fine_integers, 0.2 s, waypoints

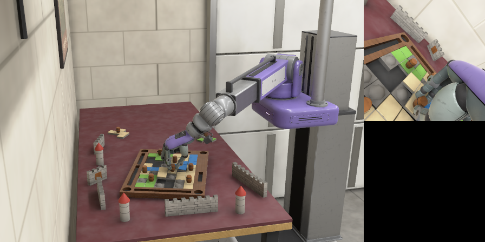R 640 420 53, 7 -15 -99, 98 -16 10, 9, tips 15 35 122, 24 59 122, 6 59 122, -8 29 65, -17 31 57. Base. Camera 925 1762 672, -22 -92 -32, -97 23 -1
63989,41977,5300,22740,19248,-573,903,1491,3506,12171,2401,5942,12220,605,5874,12230,-775,2896,6463,-1670,3108,5674,0,0,0

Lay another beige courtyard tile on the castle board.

63825,42183,5190,22883,19370,-523,0,1631,4806,11673,2254,5226,12017,574,5232,11933,-801,2928,6310,-1615,3114,5769,2,9,-1
